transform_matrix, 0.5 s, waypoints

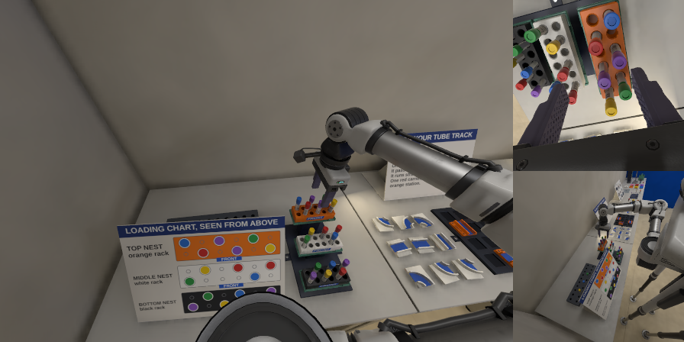R 618 -149 1055, -1 1 -100, 98 21 0, 62. Base. Camera 253 8 1464, 74 7 -67, 9 -100 0
matrix: -0.207 0.978 -0.005 0.618 0.978 0.207 0.011 -0.149 0.012 -0.003 -1.000 1.055; gripper: 0.062
base: 0.000 0.000 0.000

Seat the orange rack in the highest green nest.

matrix: -0.208 0.978 -0.001 0.550 0.978 0.207 0.012 -0.122 0.012 0.002 -1.000 1.058
